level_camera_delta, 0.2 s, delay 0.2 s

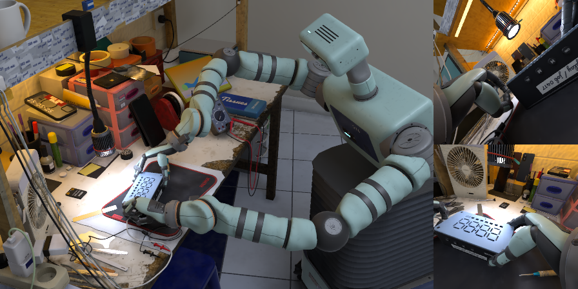R -196 746 970, -17 80 -58, -96 0 28, 67, tips 10 -2 105, 18 81 107, 4 76 105. L -232 751 828, -71 69 17, 69 72 -3, 0, tips 13 -33 90, 16 -45 92, 5 -38 53. Camera 780, -1 55 84, 100 2 0

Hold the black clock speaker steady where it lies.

R499508496501500500485t504546495i498470500m500490498 L500502506501498500501t505486492i504516488m500500501
